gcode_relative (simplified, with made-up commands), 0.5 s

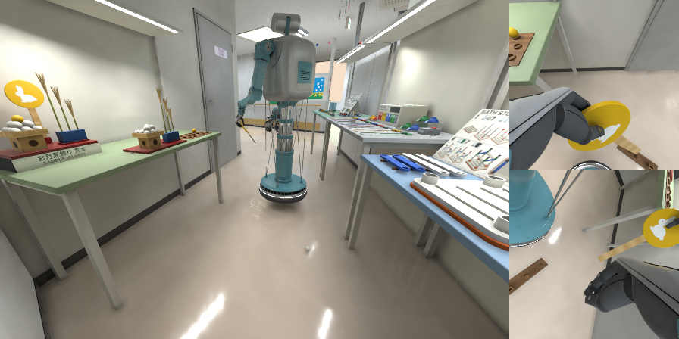R 341 -143 696, 37 -44 -82, 23 90 -37, 0, tips 14 42 124, 22 51 125, 4 51 125. L 403 170 782, 7 -64 -76, -55 -66 51, 3, tips 15 -39 124, 21 -57 125, 5 -57 125. Base. Camera -1078 1289 1036, 71 -60 -37, -65 -76 -1

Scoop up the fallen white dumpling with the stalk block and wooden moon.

T2 G91 G1 X0.0 Y0.0 Z0.0 A0.0 B0.0 C0.0 S0.0
M100 (base) 44.9 -62.9 -17.1
